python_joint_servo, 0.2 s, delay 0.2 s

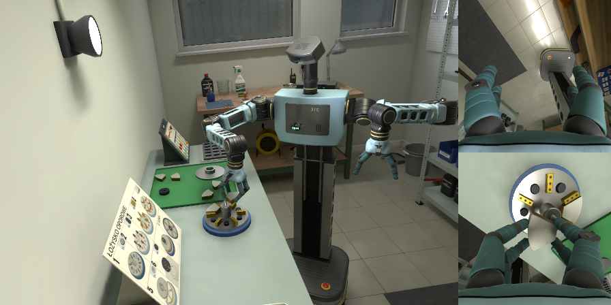R joints 81 37 -78 86 -101 101 -37, 525 -191 129, -2 -10 -99, -9 -99 10, 35, tips 18 -15 131, 19 36 132, -19 35 132, -19 -15 130. L joints 139 86 -124 135 -77 99 -41, 331 301 207, 0 0 -100, 0 -100 0, 112, tips 19 66 131, 19 -66 131, -19 -66 131, -19 66 131. Torso joints 728. Base. Camera 1500 288 783, -82 -41 -40, -41 91 -8
right.servo_j([1.405, 0.640, -1.361, 1.508, -1.767, 1.757, -0.637])
right.gripper.move(0.035)
right.move_thumb(0.018, -0.015, 0.131)
right.move_index(0.019, 0.036, 0.132)
right.move_middle(-0.019, 0.035, 0.132)
right.move_ring(-0.019, -0.015, 0.130)
left.servo_j([2.429, 1.501, -2.163, 2.357, -1.347, 1.720, -0.716])
left.gripper.move(0.112)
left.move_thumb(0.019, 0.066, 0.131)
left.move_index(0.019, -0.066, 0.131)
left.move_middle(-0.019, -0.066, 0.131)
left.move_ring(-0.019, 0.066, 0.131)
torso.move(0.728)
base.move(0.000, 0.000, 0.000)

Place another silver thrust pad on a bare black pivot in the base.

right.servo_j([1.349, 0.533, -1.405, 1.416, -1.822, 1.672, -0.640])
right.gripper.move(0.020)
right.move_thumb(0.018, -0.005, 0.127)
right.move_index(0.019, 0.023, 0.130)
right.move_middle(-0.019, 0.023, 0.130)
right.move_ring(-0.019, -0.004, 0.125)
left.servo_j([2.429, 1.504, -2.163, 2.358, -1.347, 1.721, -0.717])
